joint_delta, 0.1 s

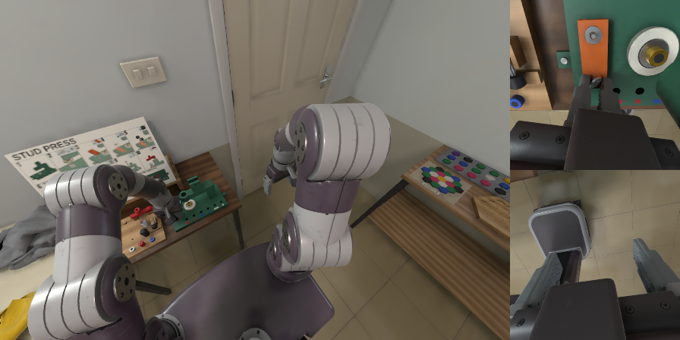R joints 29 -9 19 127 0 43 -29, 276 -309 195, 0 0 -100, 0 -100 0, 94. L joints -14 37 19 95 0 28 2, 456 91 24, 0 0 -100, -20 -98 0, 14. Torso joints 643. Base. Camera 7 -40 734, 54 -33 -77, -52 -86 0

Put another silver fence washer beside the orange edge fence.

R500500500500500501500500 L500500500499500502500497 B500500500
